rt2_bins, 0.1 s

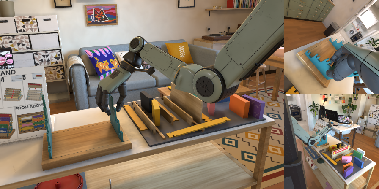R 557 -382 111, 10 -12 -99, 83 56 2, 21, tips 20 36 148, 27 78 150, 5 75 150, -16 73 145. Base. Camera 421 419 469, 2 -94 -35, -100 -1 -4

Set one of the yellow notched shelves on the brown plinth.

0 128 128 128 128 128 128 205 128 128 128 128 128 128 128 128 128 128 129 128 128 128 128
